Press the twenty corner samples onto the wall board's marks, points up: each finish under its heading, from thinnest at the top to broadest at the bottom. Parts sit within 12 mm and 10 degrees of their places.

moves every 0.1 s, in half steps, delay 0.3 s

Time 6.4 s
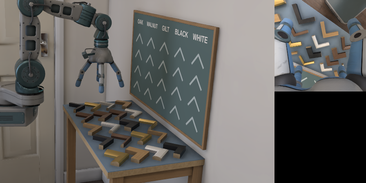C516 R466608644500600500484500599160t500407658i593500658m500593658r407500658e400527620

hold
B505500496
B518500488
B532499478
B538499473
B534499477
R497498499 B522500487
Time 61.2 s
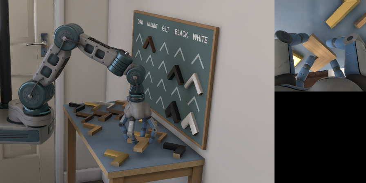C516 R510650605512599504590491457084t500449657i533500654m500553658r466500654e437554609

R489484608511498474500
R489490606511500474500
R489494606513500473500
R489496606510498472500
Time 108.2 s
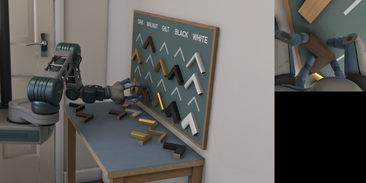C516 R510635719593499537526429434084t500449657i533500654m500553658r467500654e426584677

R512498504
hold
hold
hold
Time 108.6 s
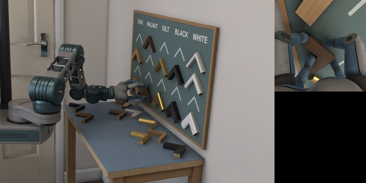C516 R514636721594499535524429433084t500449657i533500654m500553658r467500654e430585679

R505500502t500506499m500490498
R504500500t500499500m500501500
Rt500498500i502500500m500502500r498500500
R500500500t500496500i505500500m500504500r495500500
R484500493t500489501i518500502m500510500r482500502
R464498486499502503500t500488500i522500502r479500502
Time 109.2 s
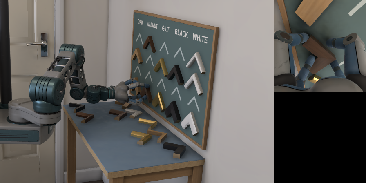C516 R514636721593499536525429433087t500448657i533500654m500555658r466500654e430585679

R451496481495502515500t500495500i519500502m500504500r482500502
R454496482490500528500t500502500m500497500r489500501
R464500484486500536500i506500501r494500501
R471504488485500538500
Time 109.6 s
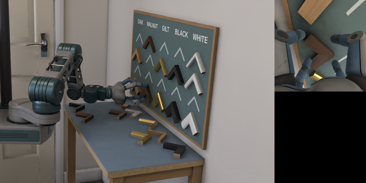C516 R508636719594503535527430434106t500437657i553500657m500563658r447500657e425581677

R480506493483500539500
R483506496483498539500
R488508498485498538500
R488506498485500538500
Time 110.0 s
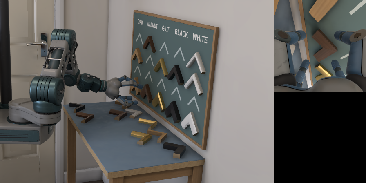C516 R503637716590527534542432440099t500441658i558500657m500559658r442500657e422567668

R488506498485500538500
R488504498486498540500
R488504496486498540500
R488504496485498538500
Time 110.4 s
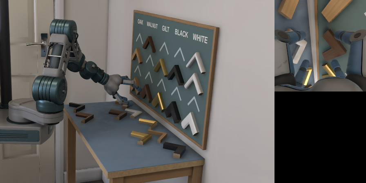C516 R499639715577556529562441448099t500441658i559500658m500559658r442500658e425554654

R485506495485500538500
R485506495485500538500
R483506496485500538500
R484508493484500536500
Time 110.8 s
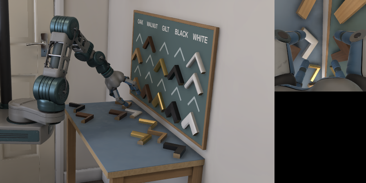C516 R496641714558578523577455455099t500441658i559500658m500559658r442500658e428551649

R483512494484498536500
R482516492487500538500
R480522493487500538500
R479532491485500538500
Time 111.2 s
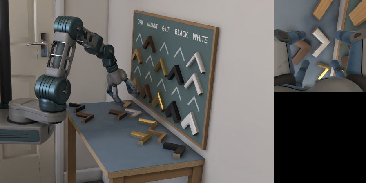C516 R492643713538591515586470459099t500441658i559500658m500559658r442500658e431551650

R480542493485500538500
R480546493486500536500
R487530494492500523500
hold
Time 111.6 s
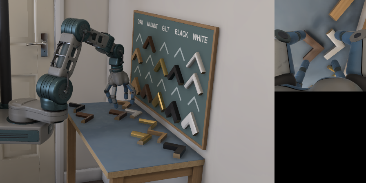C516 R486649711509600504592493461099t500441658i559500658m500559658r442500658e440555656

R499500498
R500500500500500500500
R500502500
R498504501
